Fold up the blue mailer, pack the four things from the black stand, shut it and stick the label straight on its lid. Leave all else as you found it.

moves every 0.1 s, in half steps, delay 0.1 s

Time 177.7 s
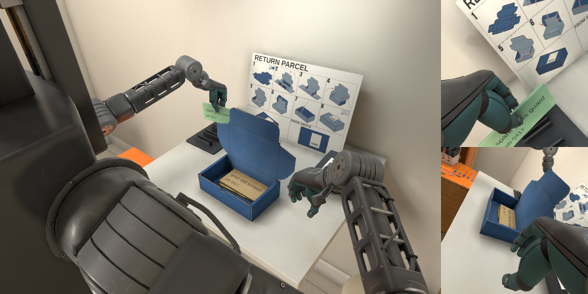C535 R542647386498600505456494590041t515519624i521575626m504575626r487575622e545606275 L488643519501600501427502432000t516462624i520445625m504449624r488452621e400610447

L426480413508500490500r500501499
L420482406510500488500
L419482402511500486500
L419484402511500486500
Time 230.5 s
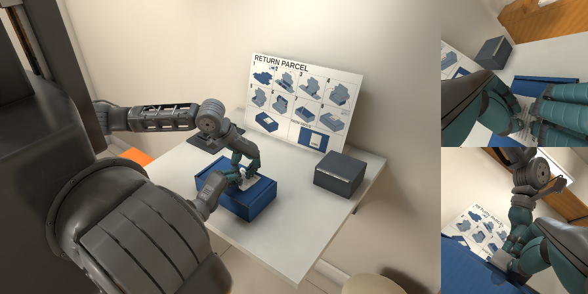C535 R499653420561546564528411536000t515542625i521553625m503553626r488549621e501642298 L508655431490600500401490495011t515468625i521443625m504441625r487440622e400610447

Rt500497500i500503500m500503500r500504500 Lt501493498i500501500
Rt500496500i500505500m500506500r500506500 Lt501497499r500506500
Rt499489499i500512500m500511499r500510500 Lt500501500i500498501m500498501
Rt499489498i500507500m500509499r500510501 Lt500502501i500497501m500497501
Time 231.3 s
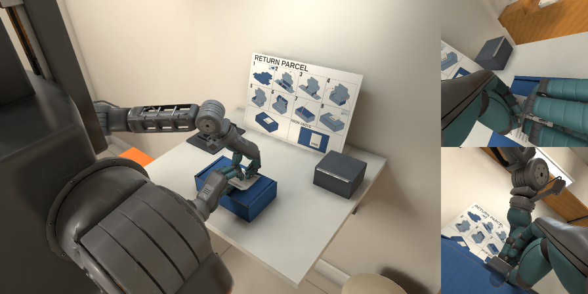C535 R499653420562546564528411536023t515526623i521563625m504564625r488563622e501642298 L509655431491600500401491495003t515462623i521445623m504444624r487442622e400610447

Rt499501500 Lt500506502i500491503m500494503
Rt499502500 Li500490503
Rt499503500 Lt500506501i500490503m499493503
Rt500504501i500501501 Li500489503
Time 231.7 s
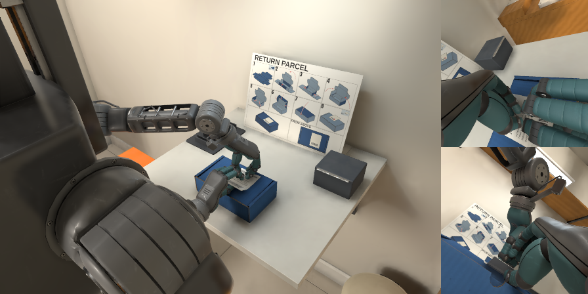C535 R499653420562546564528411536023t515526623i521563625m504564625r488564622e501642298 L509655431491600500401491495006t515464624i521445624m504443624r487440622e400610447

hold
Rt500503501 Lt500504501i501488504m500492504
Rt500502500 Li501487504
Rt500502500
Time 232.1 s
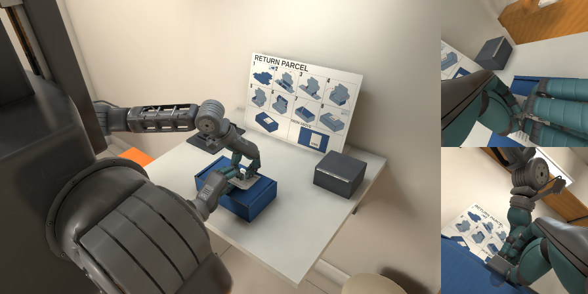C535 R498653420562546564528411536020t515529624i521564626m504564625r488564622e501642298 L508655431491600500401491495010t515468625i521444624m504442624r487440622e400610447

Lt500498500i501486504m499492504
Lt500497499i501485503
R495500495 Lt500496499m499491504
R492498489 Lt500498499i501484503
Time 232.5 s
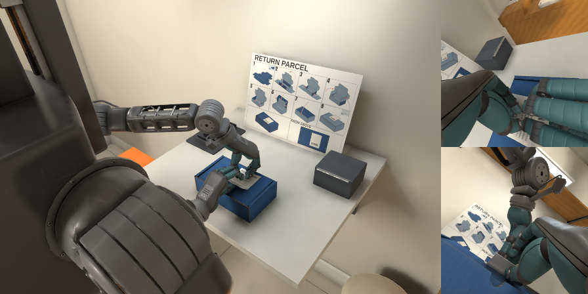C535 R498653420562546564528411536019t515531625i521564626m504564625r488564622e501642298 L508655431491600500401491495011t515468625i521444625m504442625r487440622e399610447

R489498488t500501500
R487496486t500502499 Li501484503
R485496485 Li501483503m499490504
R482496483t499504498
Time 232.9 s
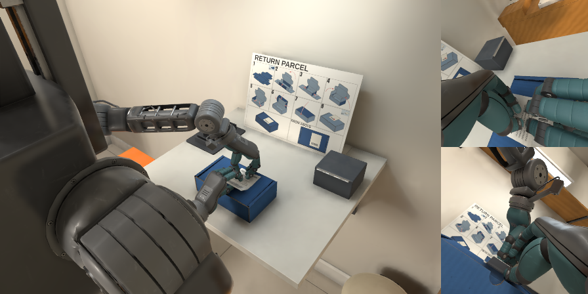C535 R498653419562545564528411536022t516527626i521564626m504564625r488564622e501643297 L508655431491600500401491495009t515466624i521443625m504442625r487440622e399610447

R485496485t499506498 Li501483504
Rt499507498 Lm500490504
Li501484503m500490504
Rt500507498 Li501484503
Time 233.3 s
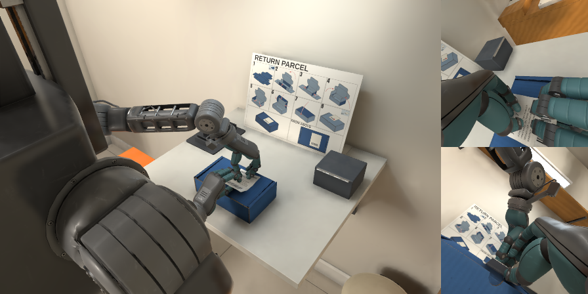C535 R497652418562545564528411536022t515528625i521564626m504564625r488564622e501643296 L508655431491600500400491495011t515466624i521441625m504441625r487440622e399610447

R491498494t500506498
R491498494t500506498
hold
hold
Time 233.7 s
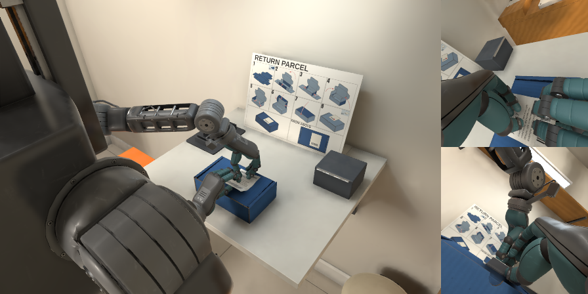C535 R496652417562545564528411536019t514530624i521564626m504564625r488564622e501643296 L508655431492600500400492495011t515466624i521440625m504440625r487440622e399610447

Rt501504499 Li500485503
hold
hold
R495500495
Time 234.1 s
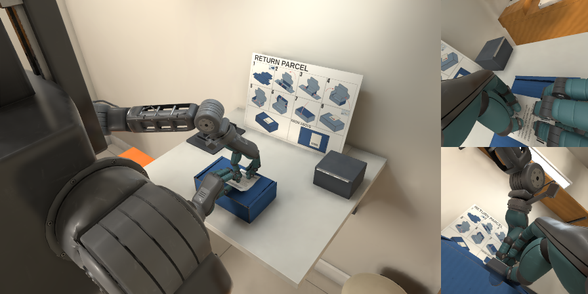C535 R496652417562545564528411536018t514531624i521564626m504564625r488564622e501643296 L508655431492600500400492495011t515466624i521440625m504440625r487440622e399610447

R497500494t501498500
Rt500496501
hold
hold
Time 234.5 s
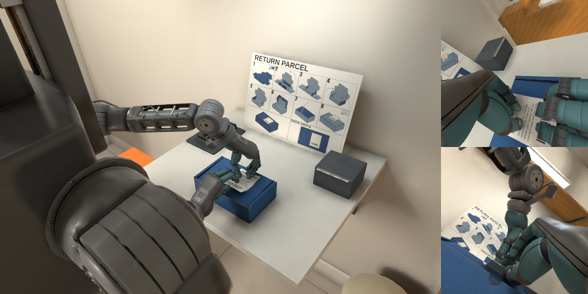C535 R495652416562546564528411536017t515532623i521564626m504564625r488564622e501643295 L508655431492600500400492495011t515466624i521440626m504440626r487440622e399610447

Li500486503m499492503
hold
hold
Lm500493503
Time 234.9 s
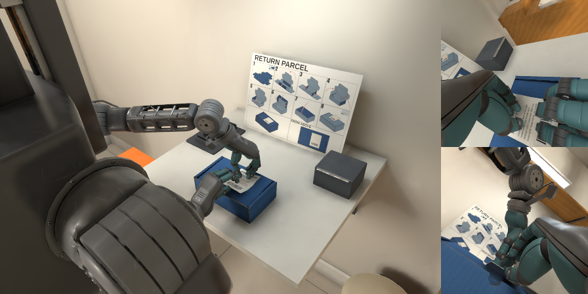C535 R495652416562546564528411536019t515530624i521564626m504564625r488564622e500643295 L508655431492600500400492495011t515466624i521440626m504439626r487440622e399610447

hold
hold
R488498478t500498500m500501500r500501500 Li501486503
R478492460t500495500i500503499m500503500r500504500 Lm500494503
R493488444
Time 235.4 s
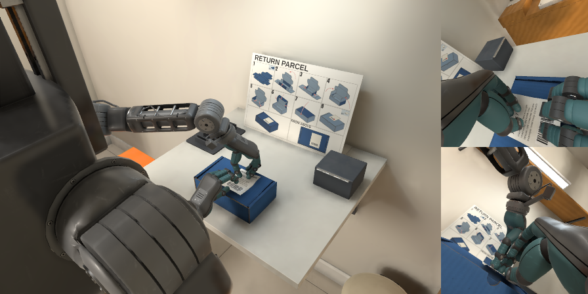C535 R494652414561546564528411536020t515529624i521564626m504564625r488565622e500643295 L508655431492600500400492495011t515466624i521440626m504439626r487440622e399610447

R519484441t500495500i500505500m500505500r500505500 L491526498
R545484438 L488522492i500487502m500495502
R557484438496498503500t500495500i500506500m500506500r500505500e555468438 L482520483499498504500
R574486443493496507500i500504500r500504500e569456435 L477516476499498504500m500496502
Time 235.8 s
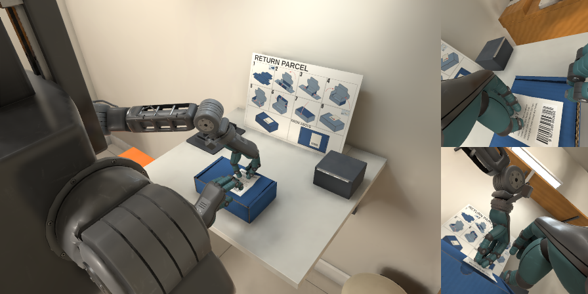C535 R499648403561546564528411537031t515524624i521569625m504570625r488570622e505640284 L508654431492600500400492495013t515466624i521438626m504437626r487440622e399610447

R589488444488494513500t500495500i500506500m500505500r500505500e574444432 L476516470i501490501m500499501
R599490444485494515500r500504500e576430430 L472516463i501494500
R602490447483494518500t500494500i500505500m500505500r500506500e578416432 L470518461i502497500m500502500
R603490451483492518500i500504500r500504500e577404438 L466518462i502501500m500503499
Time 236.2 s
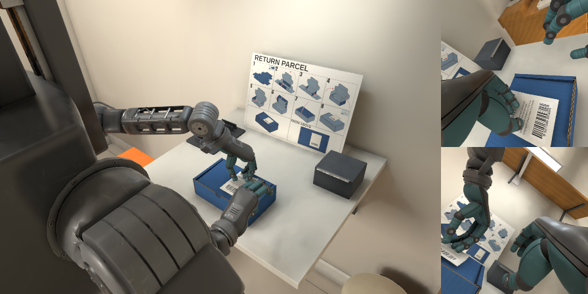C535 R517646392554557562534418546042t515519624i521575625m504575625r488576622e519629270 L504654426492600500401492494018t515466624i520430627m504436627r487440622e396611447

R601490452485492517500t500495500i500504500m500505500r500504500e572396443 L464518464m500503499
R585492457487494515500m500503500e559404456 L464520464i501504500m500503499
R563494467490496512500 L464518464499500506500i501506499m500502499
R533498483493498507500 L466512470i501508499m500502499
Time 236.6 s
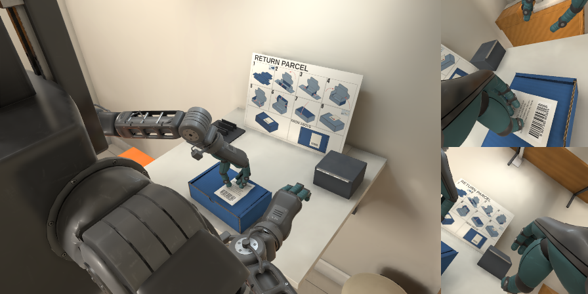C535 R536645383543569558541428556051t514514624i521580625m504580625r487580622e534609258 L499654420493600500400493493016t515466624i521431627m504439626r487440622e393612447

L471500475i501510499e493494505
R498500498 L479470488i500509499
L488440502500500502500t500502500i499503499m500498500r500498500
L485436525502496498500i499498499
